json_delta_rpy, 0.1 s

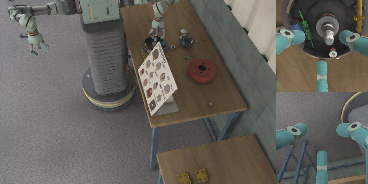R 379 -450 271, 0 0 -100, -64 77 0, 50, tips 0 -33 147, 29 16 147, -29 17 147. L 307 379 170, 1 0 -100, 27 -96 0, 57, tips 0 36 146, 31 -18 147, -32 -19 147. Base. Camera 1788 -127 1518, -59 14 -80, 24 97 0

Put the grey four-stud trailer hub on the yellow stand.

{"left": {"position": {"x": -1.9, "y": 23.8, "z": 0.4}, "rotation": {"roll": 0.0, "pitch": 0.1, "yaw": 2.9}}}
